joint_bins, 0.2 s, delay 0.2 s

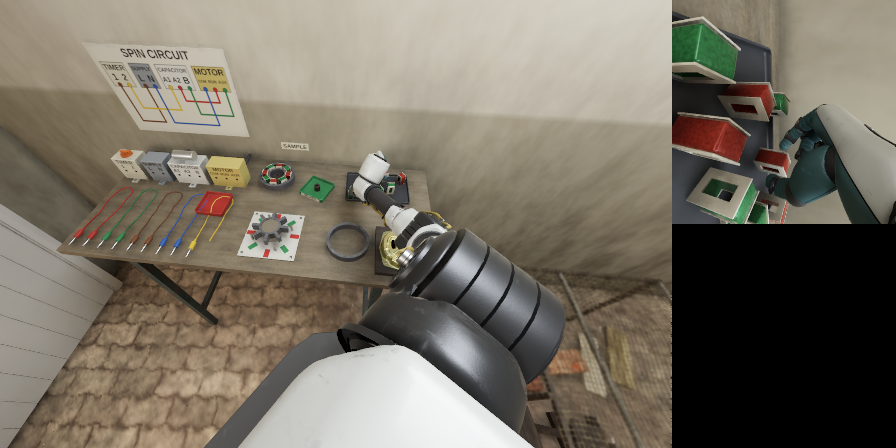R joints 13 42 53 -10 -41 13, 390 -738 38, -26 -63 -73, 92 -38 0, 20, tips 15 22 124, 16 71 125, 7 44 74, -10 42 63, -22 40 58. Torso joints 439. Base. Head -49 52. Camera 41 -64 685, 40 -46 -79, -76 -65 0

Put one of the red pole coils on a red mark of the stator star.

126 130 136 131 121 127 52 128 128 128 128 128 128 128 128 128 128 127 128 128 128 128 128 128 128 128 128 128
